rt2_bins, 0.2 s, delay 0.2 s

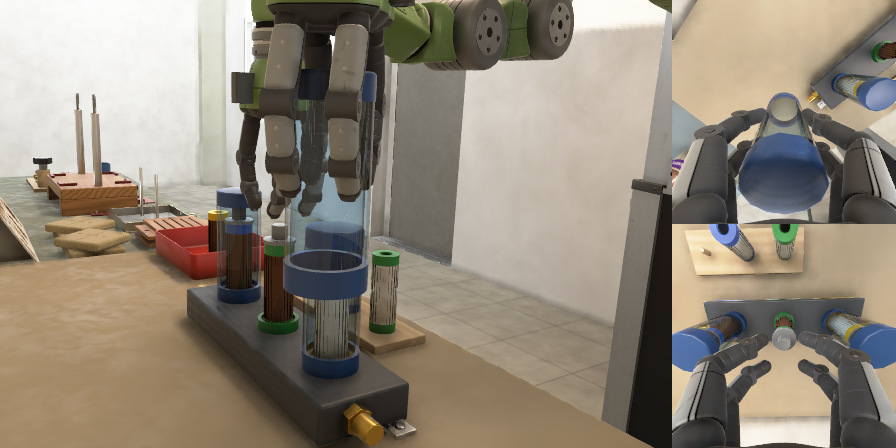R 540 65 187, 0 0 -100, -34 94 0, 33, tips 18 -24 146, 18 24 146, -18 24 146, -18 -24 147. L 540 330 252, 0 0 -100, -41 -91 0, 36, tips 18 26 145, 18 -26 145, -18 -26 145, -18 26 145. Base. Camera 617 707 300, -21 -95 -21, -98 21 3

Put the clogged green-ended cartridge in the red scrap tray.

0 128 127 121 128 128 128 189 128 128 128 128 128 128 128 128 128 128 128 128 128 128 128 128 128 128 213 128 128 128 128 128 128 128 128 128 128 128 128 128 128 128
